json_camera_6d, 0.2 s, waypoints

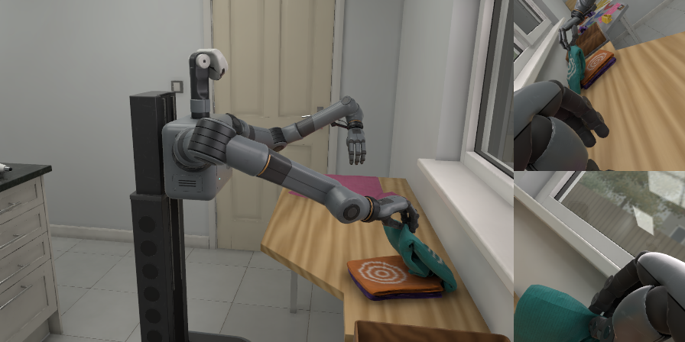R 389 148 1164, 56 71 42, 74 -66 14, 0, tips 17 46 120, 25 58 125, 6 58 125, -13 51 121. L 388 -43 1771, -1 100 8, 5 -8 100, 36, tips 16 -21 123, 26 -73 125, 6 -73 124, -15 -73 121. Base. Camera 614, 0 -97 -26
{"right": {"position": [0.389, 0.148, 1.164], "rotation": [-0.379, -0.234, 0.895, 0.738, -0.660, 0.140], "gripper": 0.000, "thumb": [0.017, 0.046, 0.120], "index": [0.025, 0.058, 0.125], "middle": [0.006, 0.058, 0.125], "ring": [-0.013, 0.051, 0.121]}, "left": {"position": [0.388, -0.043, 1.771], "rotation": [-0.999, -0.015, 0.046, 0.047, -0.082, 0.996], "gripper": 0.036, "thumb": [0.016, -0.021, 0.123], "index": [0.026, -0.073, 0.125], "middle": [0.006, -0.073, 0.124], "ring": [-0.015, -0.073, 0.121]}, "base": [0.000, 0.000, 0.000]}

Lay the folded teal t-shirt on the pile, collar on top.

{"right": {"position": [0.376, 0.159, 1.166], "rotation": [-0.387, -0.236, 0.891, 0.746, -0.649, 0.152], "gripper": 0.000, "thumb": [0.022, 0.074, 0.104], "index": [0.023, 0.035, 0.114], "middle": [0.006, 0.045, 0.119], "ring": [-0.013, 0.052, 0.121]}, "left": {"position": [0.387, -0.042, 1.771], "rotation": [-0.998, -0.019, 0.052, 0.053, -0.081, 0.995], "gripper": 0.035, "thumb": [0.016, -0.020, 0.123], "index": [0.026, -0.072, 0.124], "middle": [0.006, -0.072, 0.124], "ring": [-0.015, -0.072, 0.121]}, "base": [0.000, 0.000, 0.000]}
